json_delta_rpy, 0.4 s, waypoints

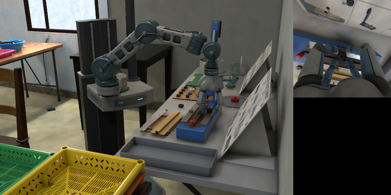R 538 259 94, 0 0 -100, 16 -99 0, 40, tips 0 -29 158, 29 0 158, 0 29 157, -29 0 158. Base. Camera 1571 -578 613, -84 43 -33, 46 89 -2

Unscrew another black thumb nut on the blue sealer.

{"arm": {"position": {"x": 0.0, "y": 0.3, "z": -0.1}, "rotation": {"roll": 0.0, "pitch": 0.0, "yaw": -23.0}, "thumb": {"thumb_x": 0.0, "thumb_y": 0.0, "thumb_z": -0.9}, "index": {"index_x": 0.5, "index_y": 0.0, "index_z": -1.1}, "middle": {"middle_x": 0.0, "middle_y": 0.8, "middle_z": -0.6}, "ring": {"ring_x": -0.1, "ring_y": 0.0, "ring_z": -0.9}}, "base": {"forward": 0.6, "left": 0.0, "turn_left": 0.0}}
